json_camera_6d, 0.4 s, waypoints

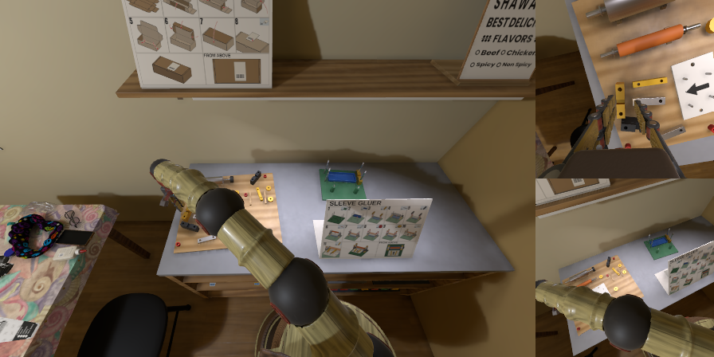R -393 136 959, -1 61 79, 99 12 -8, 38. Base. Camera 931, 1 -61 -79
{"arm": {"position": [-0.393, 0.136, 0.959], "rotation": [0.146, -0.784, 0.603, 0.989, 0.120, -0.084], "gripper": 0.038}, "base": [0.000, 0.000, 0.000]}

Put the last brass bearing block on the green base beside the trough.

{"arm": {"position": [-0.407, 0.140, 0.960], "rotation": [0.165, -0.782, 0.601, 0.986, 0.139, -0.091], "gripper": 0.038}, "base": [0.000, 0.000, 0.000]}
